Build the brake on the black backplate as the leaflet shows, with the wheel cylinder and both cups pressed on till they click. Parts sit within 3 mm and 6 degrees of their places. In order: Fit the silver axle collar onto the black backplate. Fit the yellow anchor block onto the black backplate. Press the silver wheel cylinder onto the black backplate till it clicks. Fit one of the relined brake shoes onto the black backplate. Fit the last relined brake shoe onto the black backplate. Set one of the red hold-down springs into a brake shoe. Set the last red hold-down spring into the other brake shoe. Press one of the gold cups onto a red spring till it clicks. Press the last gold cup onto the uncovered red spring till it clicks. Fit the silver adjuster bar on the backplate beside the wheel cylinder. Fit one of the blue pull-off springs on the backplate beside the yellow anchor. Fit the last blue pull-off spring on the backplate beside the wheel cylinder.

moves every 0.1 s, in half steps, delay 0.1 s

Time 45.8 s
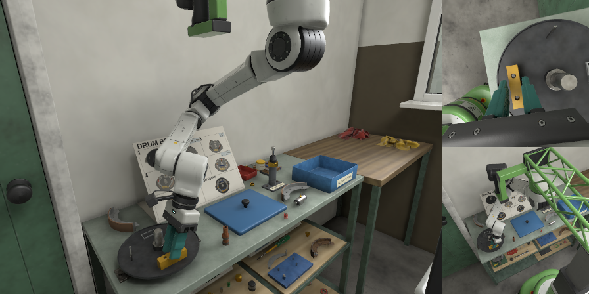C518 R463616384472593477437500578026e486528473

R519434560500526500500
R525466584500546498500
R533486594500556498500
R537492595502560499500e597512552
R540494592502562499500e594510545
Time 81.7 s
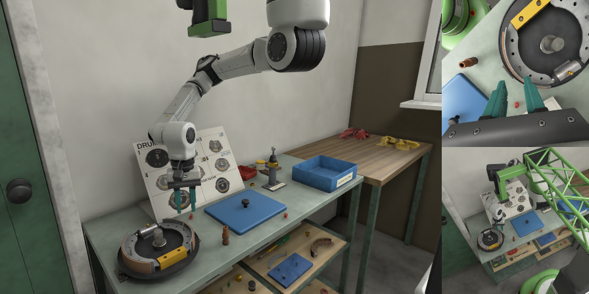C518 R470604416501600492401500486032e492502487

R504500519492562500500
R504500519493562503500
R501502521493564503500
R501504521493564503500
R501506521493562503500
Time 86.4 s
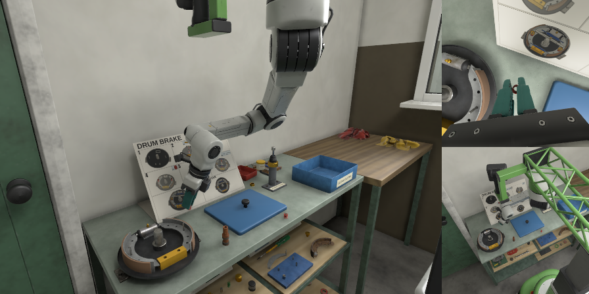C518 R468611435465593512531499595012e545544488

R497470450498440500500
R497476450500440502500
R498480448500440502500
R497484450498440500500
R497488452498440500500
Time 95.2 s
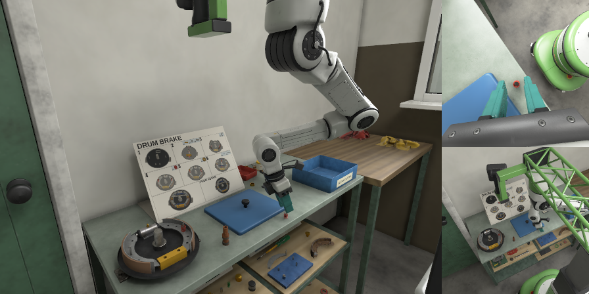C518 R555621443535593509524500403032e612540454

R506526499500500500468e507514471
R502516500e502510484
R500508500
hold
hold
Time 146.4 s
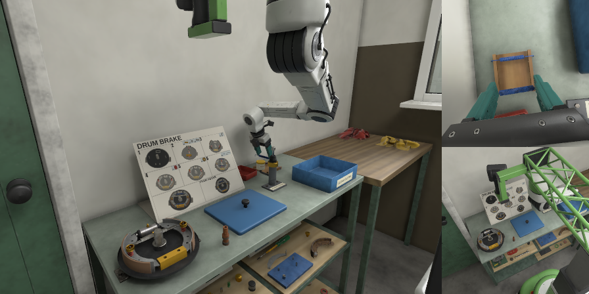C518 R552607551531591529569500427065e593537477

R435424417498476500500
R436426415498474500500e518460512
R434428412498474500500e511452521
R435432409500472500500e503438531
R432440406498472500500e492444535
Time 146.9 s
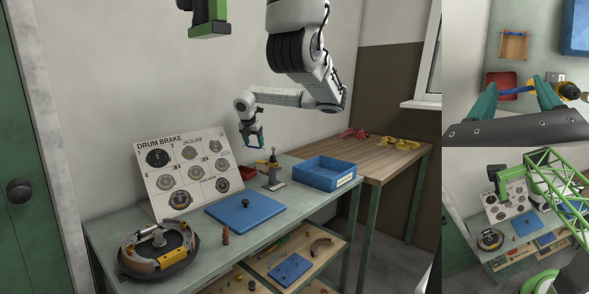C518 R535587529523590536584500445065e599529477

R429462401498470500500e474448541
R426488394498470500500e462468540
R427508392500468500500e446472545
R429518391498468500500e434488544
R429522391498468500500e414488550
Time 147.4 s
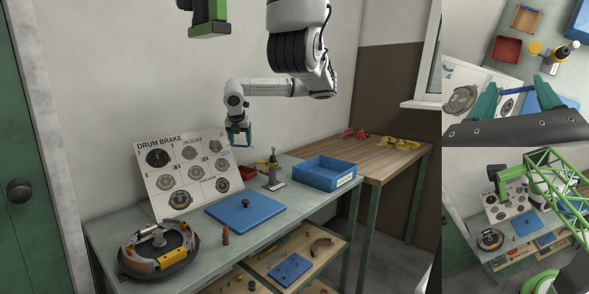C518 R517579503513590541595500469065e591517488

R432522389498468501500e393482551
R432522389500468502500e373480550
R436522390500470500500e353488541
R436522388498470500500e335492529
R439522387498468500500e325496512
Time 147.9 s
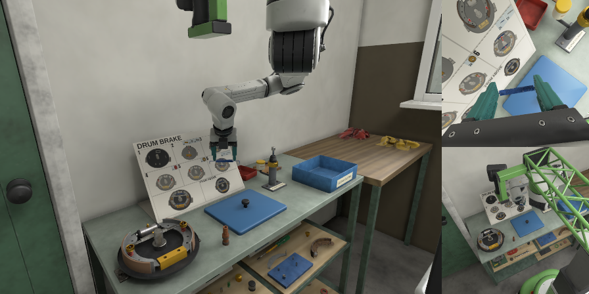C518 R499585474501590543600500498065e561514500

R439522385498468500500e328514490
R439522385500468500500e326522469
R441524385500468500500e339532451
R443524384500468500500e345528434
R443522384498470500500e356522423
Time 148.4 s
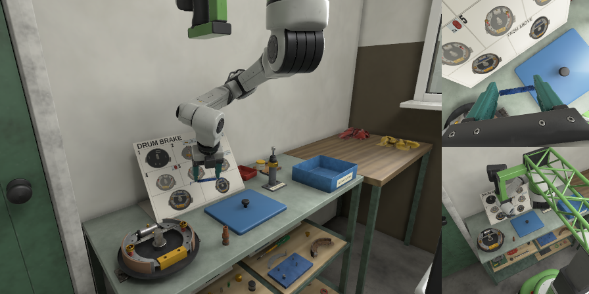C518 R483591444489590541596500527065e516518496

R444522382498468500500e373526412
R446522382500468500500e393534407
R448522381500468500500e391514396
R448522381500470502500e398504392
R452524384498474501500e422512395
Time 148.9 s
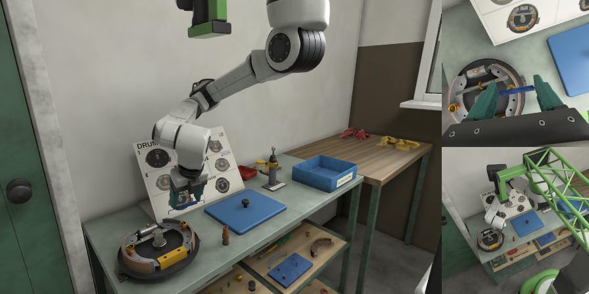C518 R468597413478590537585499553065e482524472

R462538399498484500500
R471550423
R485556457
R494550484
R499530498
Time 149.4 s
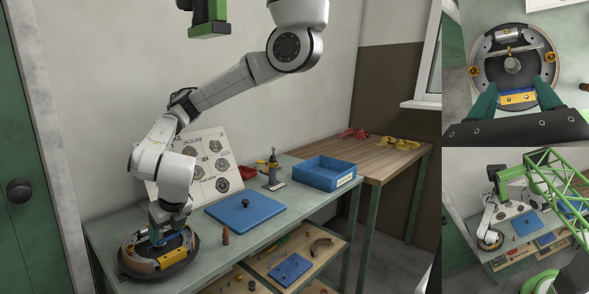C518 R459608390474590534578499563065e470531450

R500510500
hold
hold
R500500500
R500504500
R500508500
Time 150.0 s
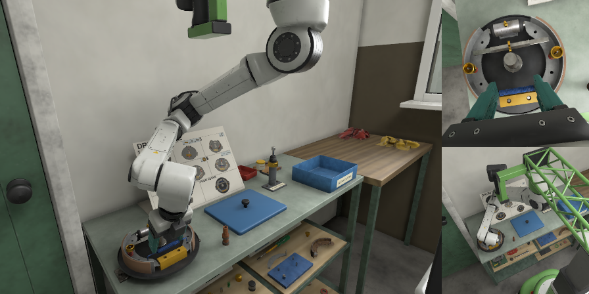C518 R459612390474591533578500563065e471533449

R500510500
R500510500
R500510500
R500510500
R500512500
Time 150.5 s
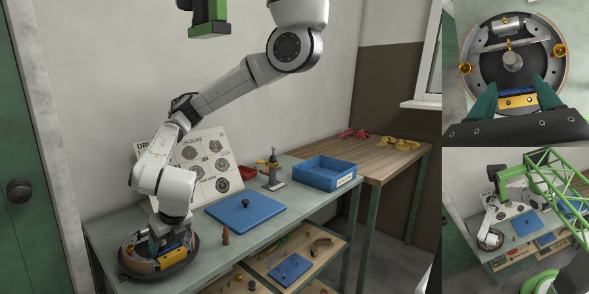C518 R459615390474591533578500563065e471534449

R502510500
R502506500
R500500500
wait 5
R502498500500500500510
R502498500500500500507
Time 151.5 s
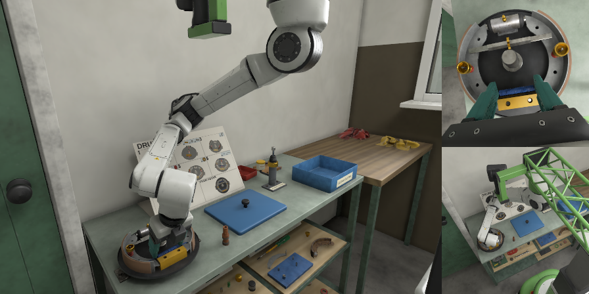C518 R459616390473591533578500563065e472535449

R500498500
hold
hold
hold
R500488500
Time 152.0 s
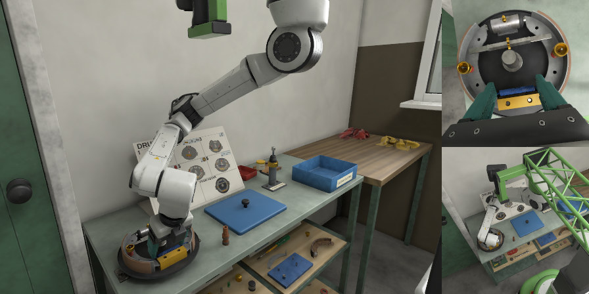C518 R459616390473591533578500563072e472535449

R501462502
R506440516500502500500
R517432543500506500500
R530440573500512500508
R542458600500520500500
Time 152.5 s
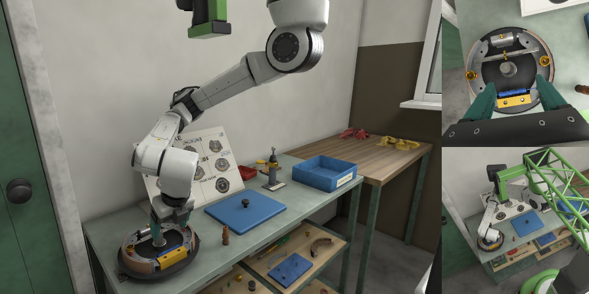C518 R461604396474591533579500561072e472530454

R549472614502528500500
R552478619502532500500
R554478618500532500500e584460596
R556478618500530498500
R557478616500530498500
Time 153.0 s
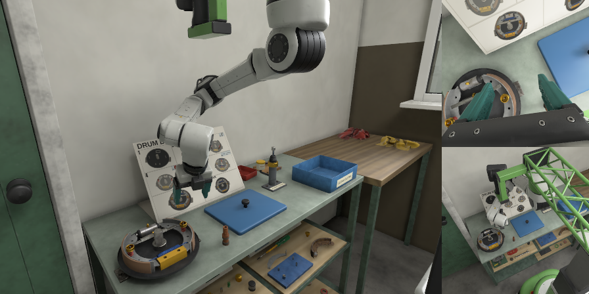C518 R475597426483591539592501539080e489521480

R557480614500530500500
R559478615502532500500
R561478615502532499500e623432560
R561478613500530498500e625424546
R562478611500530500500e630424533
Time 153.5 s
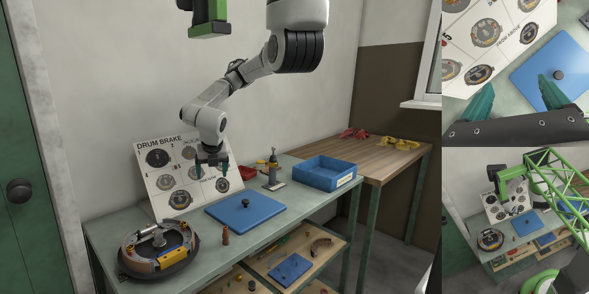C518 R490591456495591542599500511080e520506500

R564478612500530500500e632428517
R564478612500530500500e628428506
R566478610500530500500e619434493
R567476608500532500500e608436485
R567476608502532500500e602444479
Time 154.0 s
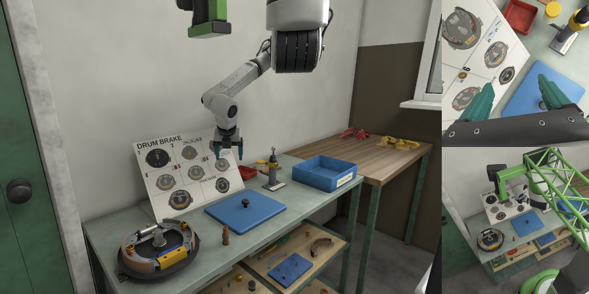C518 R507586486507591542599500484080e554487504

R569478609502530500500e590448474
R571486607500530500500e576460473
R572496605500530500500
R570514603500530500500
R570538597500528500500
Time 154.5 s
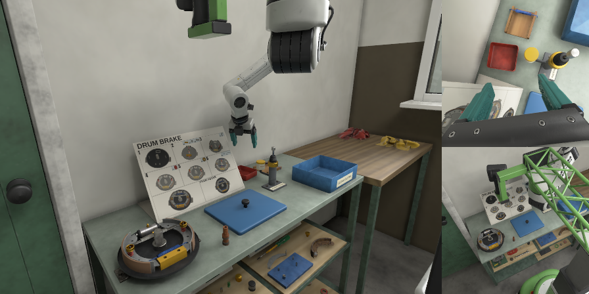C518 R526582514518590538590500457080e576476498

R568554594500528500500
R569558592502528500500
R569558590502526500500e510552500
R569560588500526498500
R569560588500526500500
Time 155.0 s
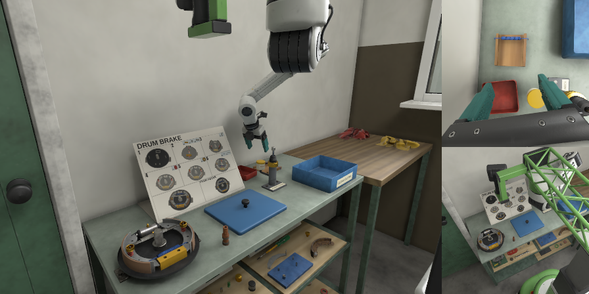C518 R544596539528590532576500436080e584486496

R569560588502526500500
R568558586502522500500e497584495
R560556576502514500500e493584494
R550552559502508500500e489570493
R533546543
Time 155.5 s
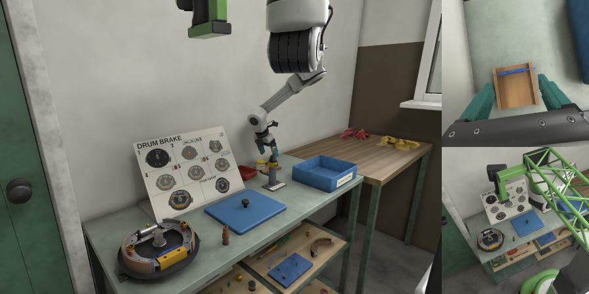C518 R562612561533591526563500422080e583505495

R517538525
hold
R498504501
hold
hold
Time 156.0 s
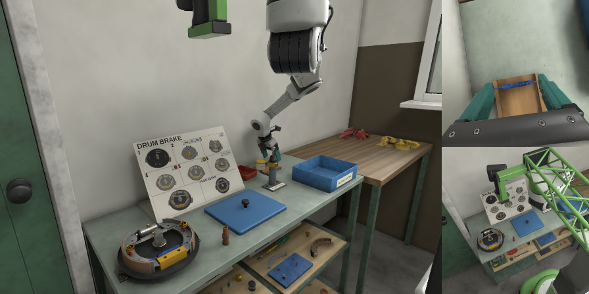C518 R565618565533590527562500422080e580514494

hold
hold
R505512505
R510526509
R509532506
R505526503
